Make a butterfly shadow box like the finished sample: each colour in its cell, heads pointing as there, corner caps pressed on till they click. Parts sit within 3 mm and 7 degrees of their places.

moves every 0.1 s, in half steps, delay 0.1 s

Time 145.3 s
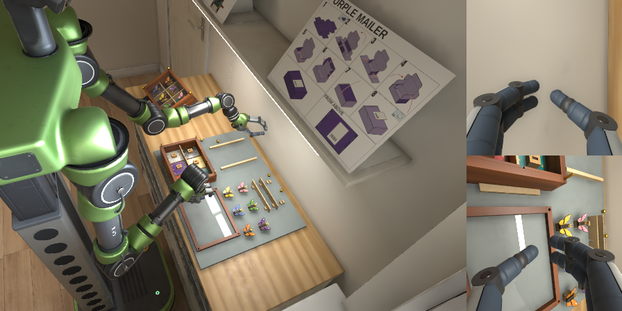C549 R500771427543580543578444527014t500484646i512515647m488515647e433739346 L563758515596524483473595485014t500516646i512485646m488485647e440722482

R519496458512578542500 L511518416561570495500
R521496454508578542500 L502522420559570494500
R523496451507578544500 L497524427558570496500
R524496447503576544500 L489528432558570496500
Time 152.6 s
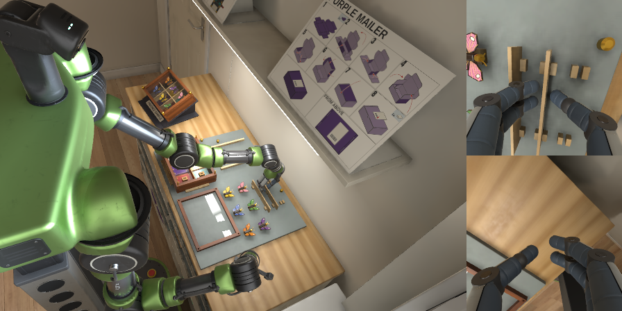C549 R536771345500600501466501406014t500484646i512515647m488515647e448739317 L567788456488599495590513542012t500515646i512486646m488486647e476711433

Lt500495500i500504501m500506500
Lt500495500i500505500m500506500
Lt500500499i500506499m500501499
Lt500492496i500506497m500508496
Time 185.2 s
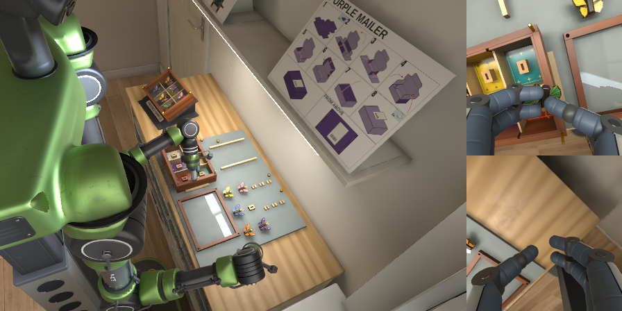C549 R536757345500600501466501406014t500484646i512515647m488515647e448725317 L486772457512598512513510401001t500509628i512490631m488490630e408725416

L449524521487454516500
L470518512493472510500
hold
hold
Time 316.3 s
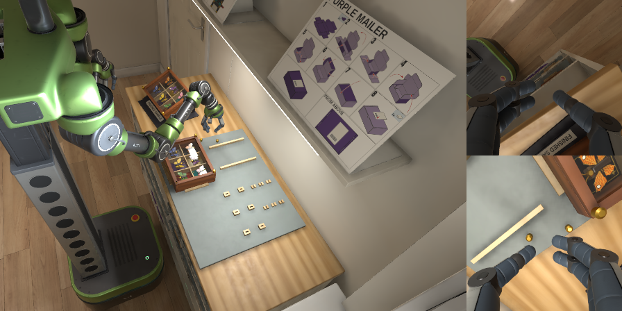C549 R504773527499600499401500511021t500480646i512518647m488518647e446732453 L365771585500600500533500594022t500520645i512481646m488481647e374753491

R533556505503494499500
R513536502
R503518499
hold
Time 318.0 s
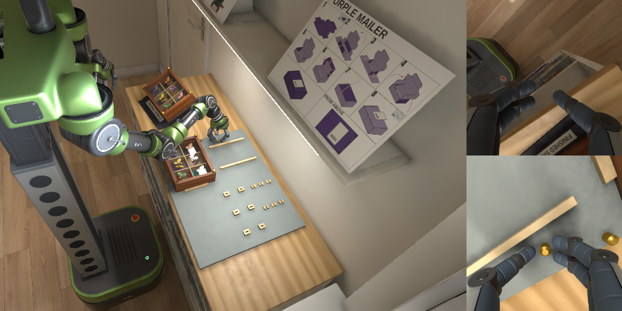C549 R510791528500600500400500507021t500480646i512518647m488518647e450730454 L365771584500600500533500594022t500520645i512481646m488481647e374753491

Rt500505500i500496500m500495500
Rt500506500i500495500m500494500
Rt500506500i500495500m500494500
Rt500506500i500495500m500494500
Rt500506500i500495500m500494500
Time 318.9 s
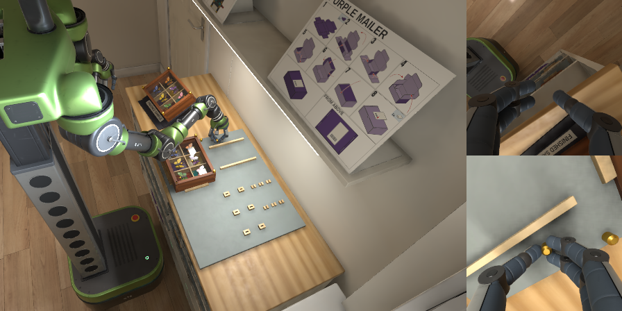C549 R510791528500600500400500507005t500489646i512511647m488510648e450730454 L365771584500600500533500594022t500520645i512481646m488481647e374753491

R499492497t500504498i500497499
R499482497
R496462491
R489444481500502500500
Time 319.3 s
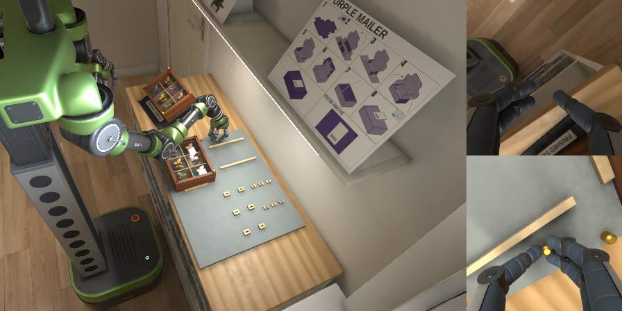C549 R510789528500600500400500507004t500489646i512511647m488509647e450730454 L365771584500600500533500594022t500520645i512481646m488481647e374753491

R477430457
R464424433500504500500
R451432410500506500500
R445444396500508500500
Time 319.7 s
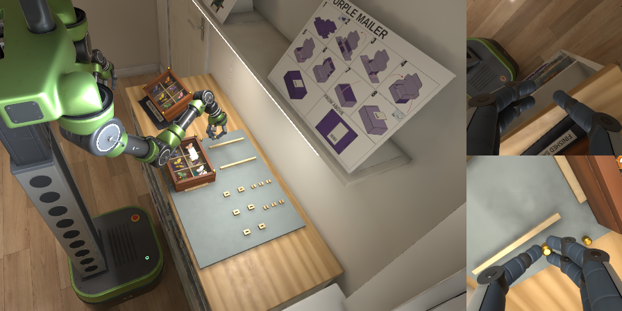C549 R506778521500600500400500508004t500489646i512511647m488509647e447734449 L365771584500600500533500594022t500520645i512481646m488481647e374753491

R440456389500508500500
R440464384499508502500
R438472384499508502500
R439478382497508501500
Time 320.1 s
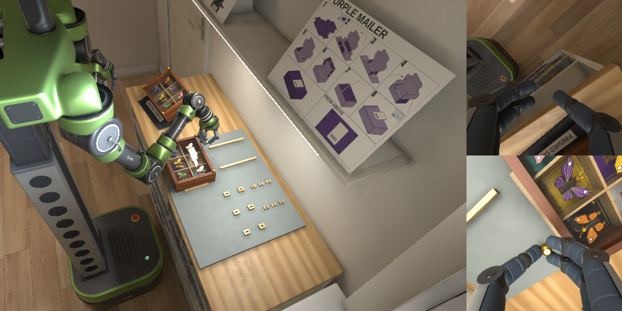C549 R496771503501600501401501513004t500489646i512511647m488509647e439744436 L365771584500600500533500594022t500520645i512481646m488481647e374753491

R437482381497508501500
R437486381497508501500
R437488381499508502500
R437492381500510500500
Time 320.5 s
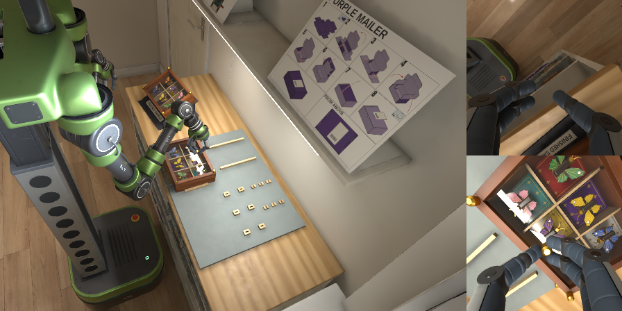C549 R486768483500600500401500517004t500489646i512511647m488509647e431750421 L365771584500600500533500594022t500520645i512481646m488481647e374753492

R437494381500510500500
R439498382498508499500
R439500382497508501500
R440504387497508501500
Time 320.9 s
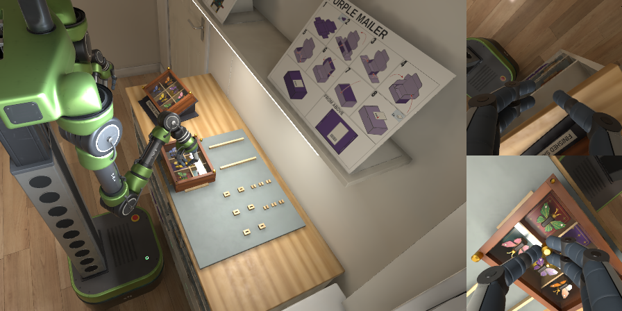C549 R476767463501600501402501522004t500489646i512511647m488509647e422753404 L365771584500600500533500594022t500520645i512481646m488481647e374753492

R449506405
R462508429499504502500
R477506457
R490504479500502500500
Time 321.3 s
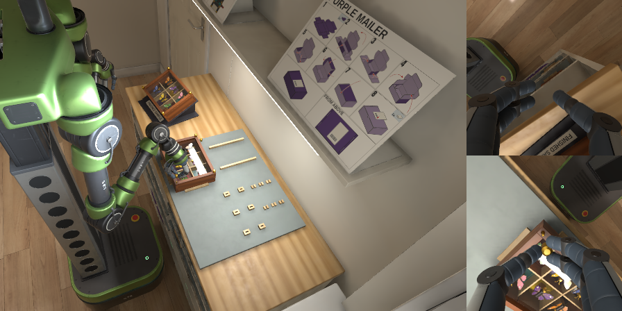C549 R468768448500600500403500525004t500489646i512511647m488509647e412752388 L365771584500600500533500594022t500520645i512481646m488481647e374753492

R496502494
hold
hold
hold
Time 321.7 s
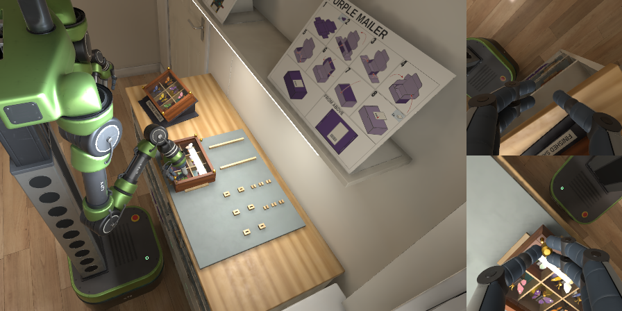C549 R467768447500600500403500526004t500489646i512511647m488509647e411752386 L365771584500600500533500594022t500520645i512481646m488481647e374753492

hold
hold
R500500500
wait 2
R505504498
R511510496499502502500
R511516496
R506518496
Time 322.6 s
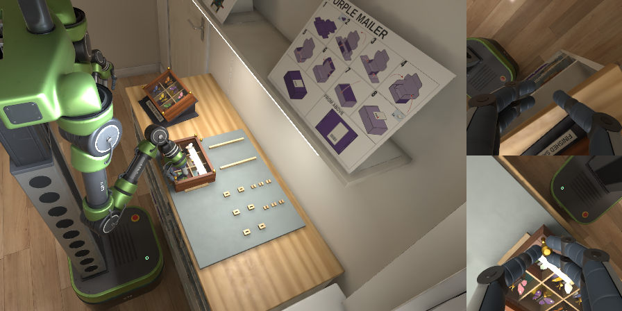C549 R468769447500600500403500526004t500489646i512511647m488509647e411752386 L365771584500600500533500594022t500520645i512481646m488481647e374753491

R501518498
R499516497t500503499i500496498
R498516499
R498516499
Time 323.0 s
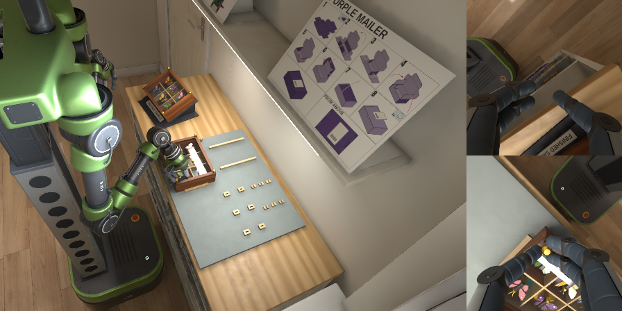C549 R469772447500600499404500527004t500489646i512511647m488509647e410752386 L365771584500600500533500594022t500520645i512481646m488481647e374753491

R498512499
hold
hold
hold
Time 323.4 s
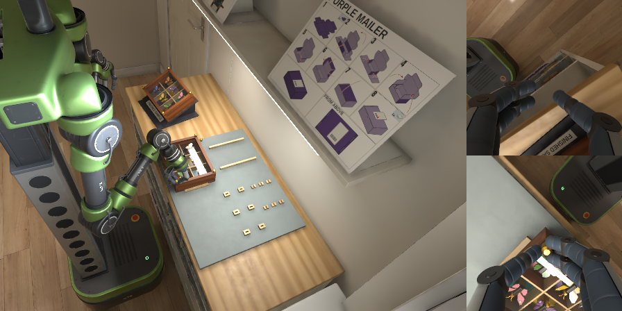C549 R469774447500600499404500527004t500489646i512510646m488509647e409752385 L365771584500600500533500594022t500520645i512481646m488481647e374753491

Rt500502499i500498499m500498499
Rt500501500i500499500m500499500
Rt500499500i500501500m500501500
Rt500498500i500502500m500502500
Rt500497500i500503500m500504500
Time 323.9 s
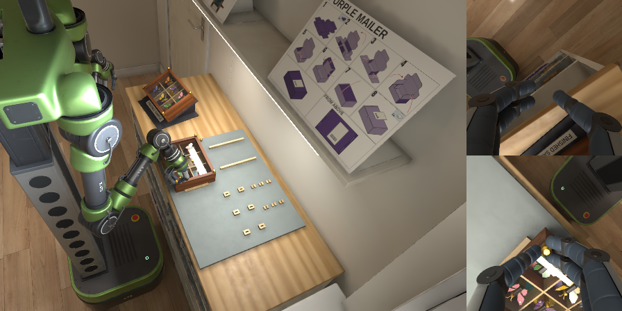C549 R469774447500600499404500527005t500488646i512511647m488510647e409752385 L365771584500600500533500594022t500520645i512481646m488481647e374753491

Rt500496500i500505500m500505500
Rt500495500i500506500m500507500
Ri500503500m500505500
Rm500502500
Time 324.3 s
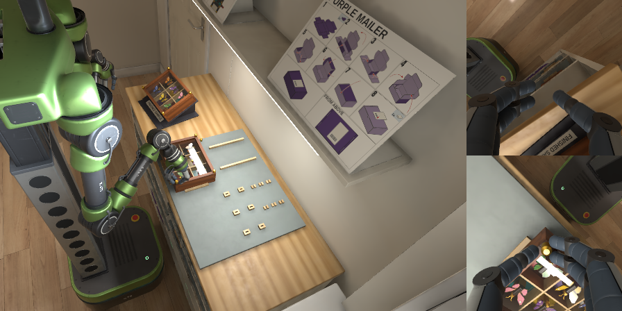C549 R469774447500600500404500527014t500484646i512516647m488515647e409752385 L365771584500600500533500594022t500520645i512481646m488481647e374753491

hold
R499498497
R499490497
R498480499
R493474501
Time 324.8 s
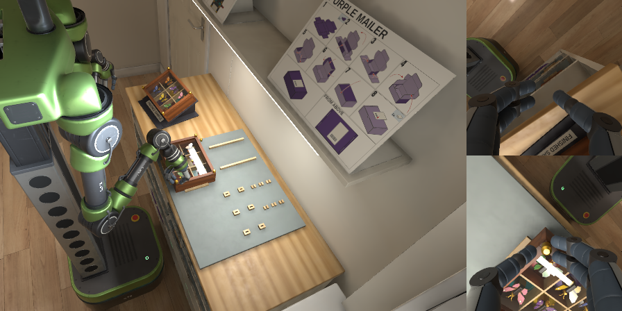C549 R469773447500600500404500527018t500482646i512517647m488517647e409752385 L365771584500600500533500594022t500520645i512481646m488481647e374753491

R487474503
R475484505
R470494507
R472506506
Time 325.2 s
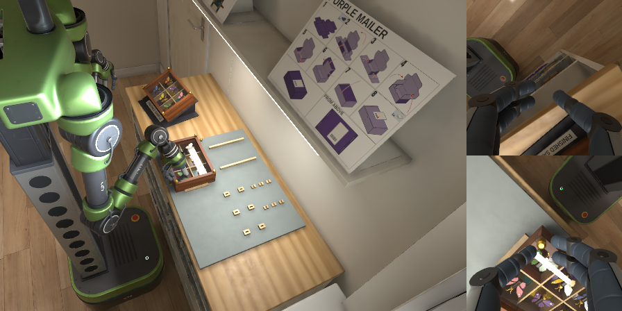C549 R466770448500600500404500527018t500482646i512517647m488517647e411752386 L365771584500600500533500594022t500520645i512481646m488481647e374753491

R485512504
R493520501
R494526499
R493534501
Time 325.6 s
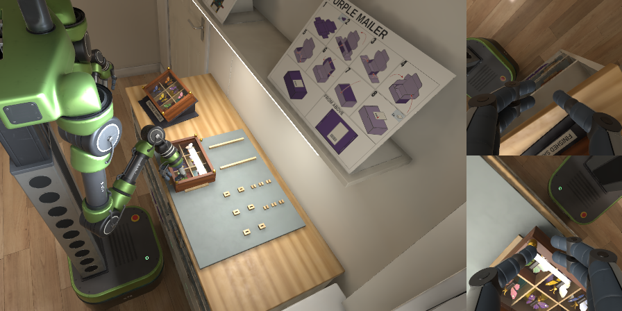C549 R464771448501600500404501527018t500482645i512517647m488517647e411752384 L365771584500600500533500594022t500520645i512481646m488481647e374753491

R491540500
R493540501t500500501
R493538501
hold
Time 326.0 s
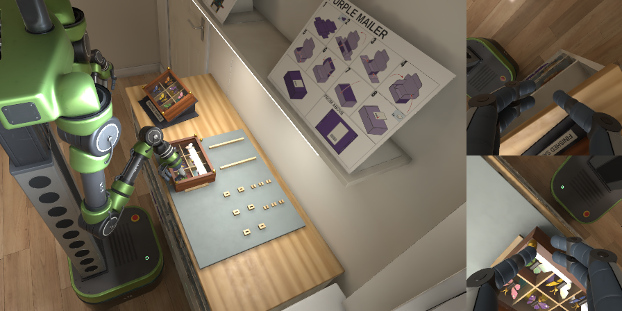C549 R463772448503600500404503527018t500482643i512517647m488517647e411751383 L365771584501600500533500594022t500520645i512481646m488481647e374753491

Rt500500503
hold
Rt500501504
R496520500502498510500 L506484505504506502500i500501500
R498492499t500501504 L516460513510514507500
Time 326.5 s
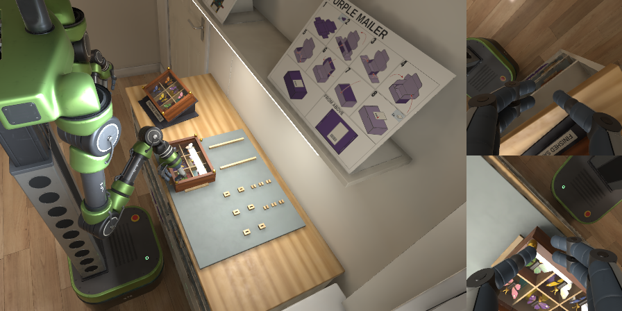C549 R463772448504600499404504527018t500482644i512517647m488517647e411751382 L365771584501600500534500594022t500520645i512481646m488481647e374753491

R511476492t500501504 L530428520519526512500
R527468482 L545398523526538515500
R551470465t500501500 L558388523528548516500
R573484449t500500498 L568400521524556519500
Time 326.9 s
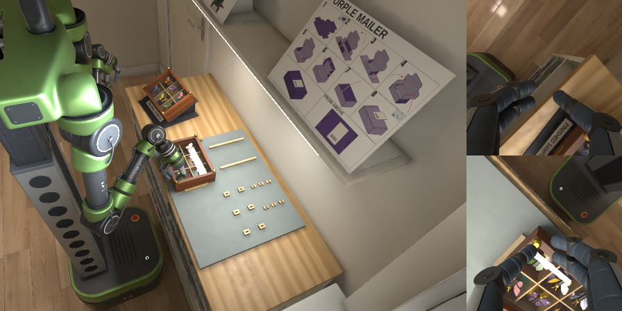C549 R466768447500600500404500527018t500482648i512517647m488517647e411752385 L370759588495599511548493587021t500520645i512482646m488481647e373753494

R592498437t500500497 L583420517521564520500
R601506432 L599436516516572522500
R602512431 L618442515516578522500
R600516431499498497500 L631444510518582522500
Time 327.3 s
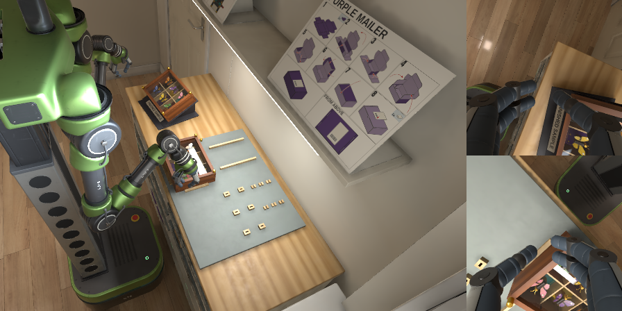C549 R481768437499600500404499527018t500482645i512517647m488517647e409752389 L384745591490596526578491562021t500520645i512482646m488481647e372753503

R590518438 L639446500519584521500
R573516449 L642446489521582517500
R549512464 L644446476521580513500
L644446467521576508500
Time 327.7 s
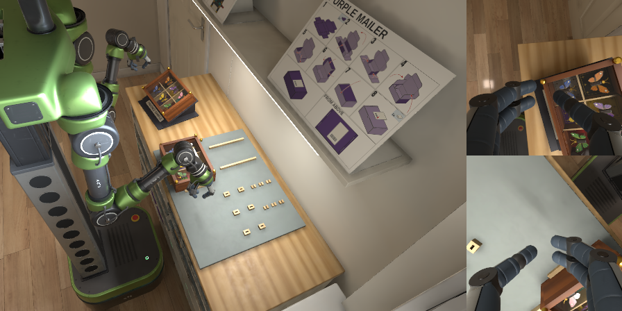C549 R495770427499600500403499526018t500482645i512517647m488517647e410753395 L408736592494591541598498518021t500520645i512482646m488481647e376752513

L642448458521572504500
R499502497 L640450449520568501500
L634454438519564498500
L629456431518560496500
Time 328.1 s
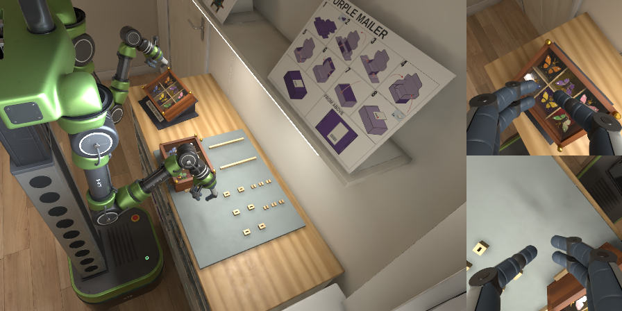C549 R497771426500600500403500526018t500482645i512517647m488517647e411753396 L433727585510585551597502477021t500520645i512482646m488481647e383751519

L617466429513554496500
L603484438508546497500
L595514445499540502500
L599544445491538509500
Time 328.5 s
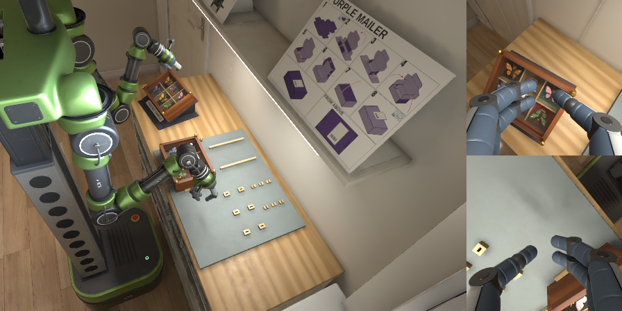C549 R497771426500600500403500526018t500482645i512517647m488517647e411753396 L453723575527581552586504449021t500520645i512482646m488481647e390749520

L604570440484538514500
L605586434479538519500
L597596428477536520500
L589602422476534521500
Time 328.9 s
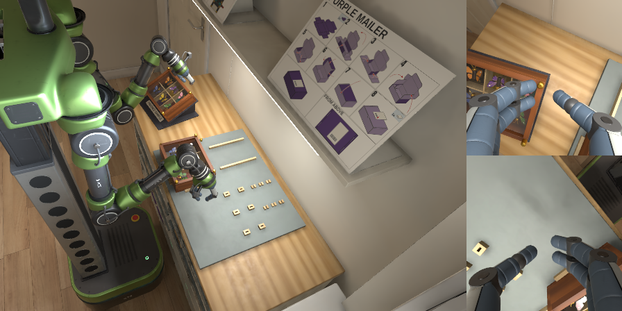C549 R497771426500600500403500526018t500482645i512517647m488517647e411753396 L470734564529588538572506431021t500520645i512482646m488481647e395748519

R498498499 L577608418476530521500
L568612413477528524500
L556616412477526524500
L546620409476524526500
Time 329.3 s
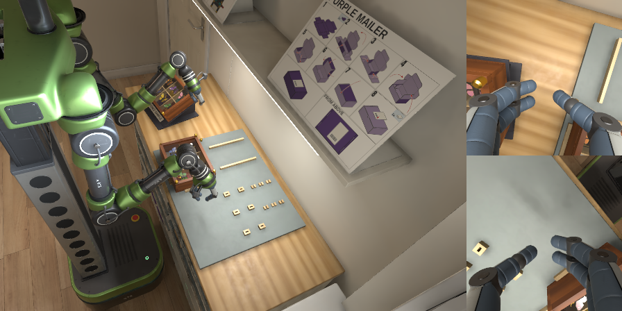C549 R497771426500600500403500526018t500482645i512517647m488517647e411753396 L484753550522595521559504419021t500520645i512482646m488481647e399748517

L532620409476520526500
L520616412478518527500
L509602420481514524500
L502582434486512520500
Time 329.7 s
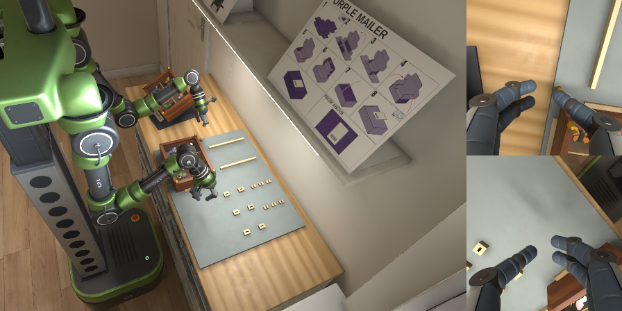C549 R497771426500600500403500526018t500482645i512517647m488517647e411753396 L489773535508600506548502412021t500520645i512482646m488481647e402747514

L498556454490508515500
L497530474
hold
L499502497498500499500
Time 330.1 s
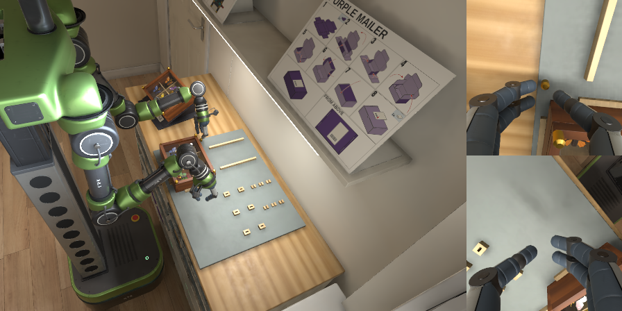C549 R497771426500600500403500526018t500482645i512517647m488517647e411753396 L489783527499600500544501410021t500520645i512482646m488481647e403747512

hold
hold
hold
hold
L496516498
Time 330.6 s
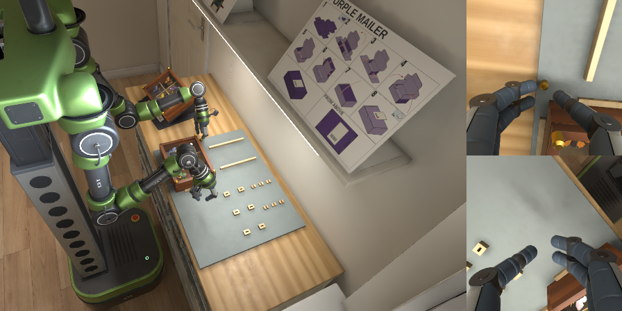C549 R497771426500600500403500526018t500482645i512517647m488517647e411753396 L489783527500600500544500410021t500520645i512482646m488481647e403747512

L497532496
L496542496
L496540498
L498528499
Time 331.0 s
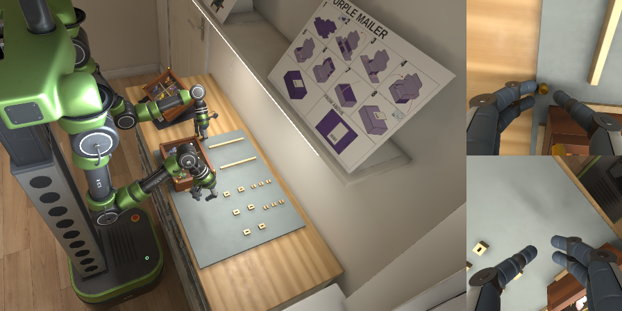C549 R497771426500600500403500526018t500482645i512517647m488517647e411753396 L489788527500600500544500410021t500520645i512482646m488481647e402747512

hold
hold
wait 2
Lt500495500i500504500m500505500
hold
